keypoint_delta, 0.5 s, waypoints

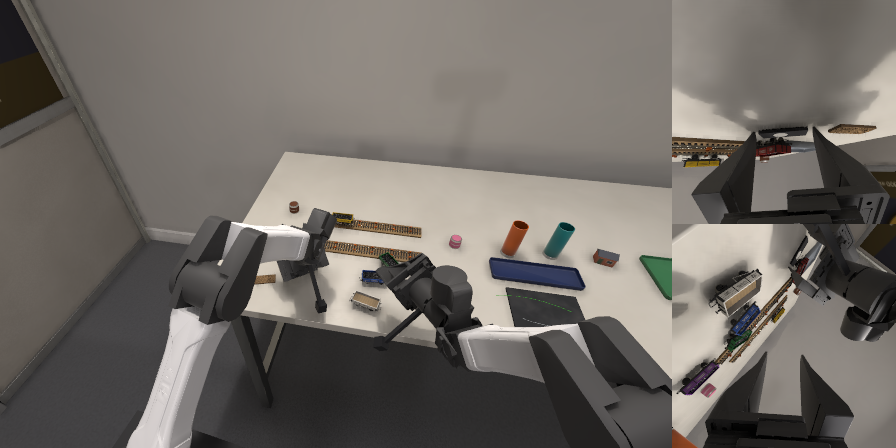R 111 596 492, -32 23 92, -54 -84 2, 44. L -95 701 603, -30 73 61, -89 1 -45, 75. Camera 714, 0 66 75, 100 0 0

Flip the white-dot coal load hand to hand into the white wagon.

R500500500499499500500499500 L500500501514500507482501491
